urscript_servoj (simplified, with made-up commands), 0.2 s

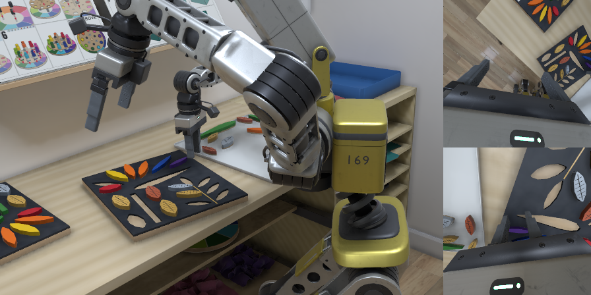R joints 101 56 -97 116 -84 89 -111, 393 -220 76, 0 1 -100, 16 99 1, 33. L joints 7 131 30 100 -49 89 -156, 365 319 386, 40 -2 -91, -5 -100 0, 110. Torso joints 282. Base. Camera -46 1120 668, 24 -89 -38, -97 -23 -7
right: servoj([1.7608, 0.9839, -1.6962, 2.0267, -1.4605, 1.5481, -1.9410])
right: rq_move(178)
left: servoj([0.1160, 2.2870, 0.5235, 1.7388, -0.8601, 1.5569, -2.7242])
left: rq_move(0)
set_torso([0.282])
set_base([0.000, 0.000, 0.0000])

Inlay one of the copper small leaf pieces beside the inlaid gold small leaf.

right: servoj([1.7580, 1.1274, -1.6952, 2.0159, -1.4810, 1.5742, -1.9618])
